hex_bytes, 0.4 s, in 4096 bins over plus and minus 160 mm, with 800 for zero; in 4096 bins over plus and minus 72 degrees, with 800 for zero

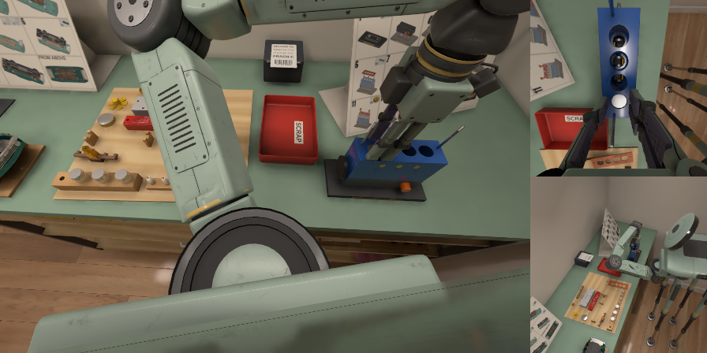R 209 302 237, 0 100 0, -5 0 -100, 34. Base. Head -8 61. Camera 448, 0 88 48, 100 0 0

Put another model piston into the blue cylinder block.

7BF7F77B1800800800AAD800800800800800
